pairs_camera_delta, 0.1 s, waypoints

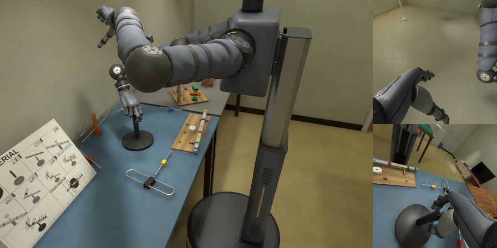R -238 -31 1236, 0 83 55, 58 45 -68, 36, tips 15 21 124, 24 73 125, 6 73 125, -10 40 66, -21 39 59. L -300 -330 952, -71 31 63, -2 88 -47, 96, tips 15 12 123, 21 -106 124, 4 -106 125, -13 -107 122, -28 -104 102. Camera 792, 0 -84 -55

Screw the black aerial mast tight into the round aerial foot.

R: position x=-2 y=+0 z=-2 rotation rx=+0.1 ry=-1.8 rz=-0.7 grip=-15 thumb thumb_x=+0 thumb_y=+8 thumb_z=+0 index index_x=+0 index_y=-8 index_z=+0 middle middle_x=+0 middle_y=-9 middle_z=+0 ring ring_x=+0 ring_y=+0 ring_z=-1 little little_x=+0 little_y=+0 little_z=+0 | L: position x=+1 y=+0 z=+1 index index_x=+0 index_y=+0 index_z=+0 middle middle_x=+0 middle_y=+0 middle_z=+0
